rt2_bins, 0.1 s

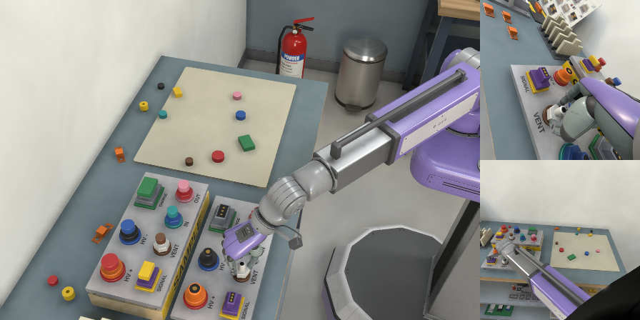R 458 610 53, -1 -1 -100, 74 68 -1, 9, tips 14 25 121, 16 66 123, 7 32 72, -8 28 66, -17 31 58. Base. Camera 229 1204 1086, 25 -64 -72, -93 -38 1

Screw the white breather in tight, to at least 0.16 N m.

0 128 128 128 128 128 83 255 128 128 128 128 128 128 128 129 127 128 129 127 128 128 128 128 128 128
